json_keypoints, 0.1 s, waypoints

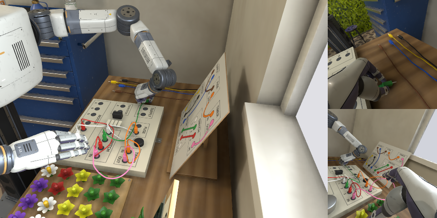R 463 -207 187, 4 56 -83, 67 60 44, 96, tips 15 -12 123, 21 106 124, 4 106 125, -13 107 122, -28 104 102. L 478 312 19, -1 35 -94, 100 4 0, 1, tips 15 -34 125, 16 -57 127, 6 -43 74, -10 -40 66, -21 -39 59. Base. Camera 850 -546 661, -26 76 -60, 94 34 2
{"right": {"points": [458.0, -274.8, 286.4, 424.3, -241.9, 161.8, 501.8, -172.5, 213.1], "thumb": [14.9, -12.1, 123.1], "index": [21.1, 105.7, 124.2], "middle": [4.0, 106.4, 125.3], "ring": [-12.5, 106.7, 121.6], "little": [-28.1, 104.4, 102.2]}, "left": {"points": [478.8, 269.7, 131.6, 488.2, 312.6, 19.4, 466.9, 311.9, 19.3], "thumb": [15.1, -34.0, 125.0], "index": [16.2, -57.2, 126.5], "middle": [6.3, -43.3, 74.2], "ring": [-9.9, -40.4, 66.2], "little": [-21.0, -39.2, 59.3]}, "base": [0.0, 0.0, 0.000]}

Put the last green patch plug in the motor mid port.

{"right": {"points": [458.1, -275.0, 286.8, 424.4, -242.0, 162.2, 501.9, -172.7, 213.5], "thumb": [14.9, -12.0, 123.1], "index": [21.1, 105.6, 124.2], "ring": [-12.6, 106.7, 121.6]}, "left": {"points": [479.4, 269.5, 132.2, 488.1, 312.4, 20.0, 468.2, 311.6, 19.9], "thumb": [17.1, -54.1, 117.5], "index": [19.2, -37.6, 118.0], "middle": [6.3, -43.3, 71.8], "ring": [-9.9, -40.4, 63.8], "little": [-21.0, -39.2, 57.3]}, "base": [0.1, 0.1, -0.001]}
